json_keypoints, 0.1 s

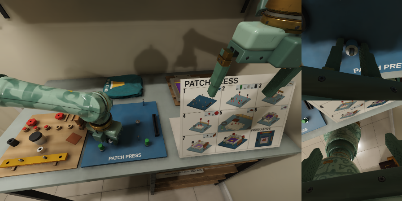R 374 -187 325, 0 -1 -100, 1 -100 1, 110. L 402 166 30, 0 0 -100, -25 -97 0, 28. Base. Camera 175 2 490, 71 1 -71, 2 -100 0
{"right": {"points": [374.6, -185.9, 444.8, 373.8, -121.6, 324.4, 375.1, -251.5, 325.1]}, "left": {"points": [402.1, 165.6, 150.4, 395.7, 142.3, 30.4, 407.8, 188.8, 30.3]}, "base": [0.0, 0.0, 0.000]}

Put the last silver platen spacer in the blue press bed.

{"right": {"points": [374.4, -185.8, 444.8, 373.7, -121.4, 324.5, 374.9, -251.4, 325.2]}, "left": {"points": [401.3, 165.5, 164.0, 394.2, 139.3, 44.0, 407.9, 191.7, 44.0]}, "base": [0.0, -0.1, 0.000]}
